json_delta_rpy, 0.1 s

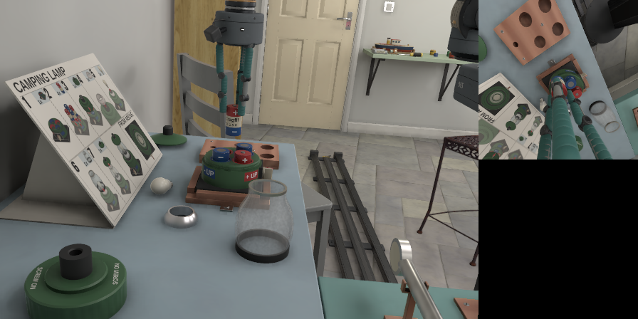R 642 0 172, -1 -1 -100, -98 -18 1, 34. Camera 590 985 406, 3 -94 -34, -100 -6 7

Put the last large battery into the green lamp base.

{"arm": {"position": {"x": 6.7, "y": 11.2, "z": -1.7}, "grip": 0.20}}
